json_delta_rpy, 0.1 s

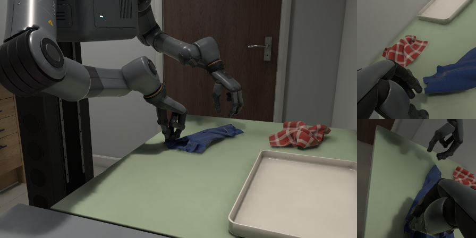R 268 38 27, -3 0 -100, 56 83 -2, 0, tips 15 40 124, 24 50 125, 6 50 124, -13 42 57. L 380 254 63, -7 0 -100, -97 21 7, 31, tips 17 -23 124, 26 -70 125, 6 -71 125, -13 -40 67. Base. Camera 641 -837 333, -36 90 -26, 93 37 0

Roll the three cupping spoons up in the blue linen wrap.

{"right": {"position": {"x": 1.3, "y": 0.4, "z": 8.4}, "rotation": {"roll": 0.2, "pitch": 1.1, "yaw": -0.2}}}
